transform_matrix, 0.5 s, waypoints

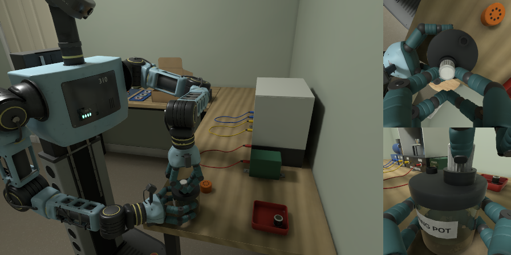R 438 10 840, 51 85 -14, 86 -51 1, 75, tips 19 -45 131, 19 47 131, -19 47 131, -19 -45 132. L 460 -16 926, 0 -3 -100, 68 73 -2, 17, tips 19 16 130, 19 -16 131, -19 -5 126, -19 5 127. Base. Camera 774 -462 1364, -49 77 -42, 85 52 -4
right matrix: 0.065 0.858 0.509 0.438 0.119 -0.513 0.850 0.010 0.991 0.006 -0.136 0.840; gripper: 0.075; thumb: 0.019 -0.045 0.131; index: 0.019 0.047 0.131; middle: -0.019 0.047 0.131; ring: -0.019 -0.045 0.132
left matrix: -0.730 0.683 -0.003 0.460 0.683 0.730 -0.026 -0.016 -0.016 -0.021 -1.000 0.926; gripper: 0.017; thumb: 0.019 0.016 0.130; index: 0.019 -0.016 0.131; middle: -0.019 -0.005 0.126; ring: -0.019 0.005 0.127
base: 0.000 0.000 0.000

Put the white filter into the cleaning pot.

right matrix: 0.067 0.857 0.511 0.438 0.119 -0.515 0.849 0.009 0.991 0.004 -0.136 0.839; gripper: 0.061; thumb: 0.019 -0.002 0.122; index: 0.020 -0.014 0.108; middle: -0.017 -0.014 0.108; ring: -0.017 0.013 0.110
left matrix: -0.906 0.423 0.012 0.464 0.423 0.906 -0.022 -0.011 -0.020 -0.015 -1.000 0.913; gripper: 0.002; thumb: 0.019 -0.006 0.120; index: 0.019 0.022 0.107; middle: -0.019 0.018 0.111; ring: -0.019 -0.018 0.112
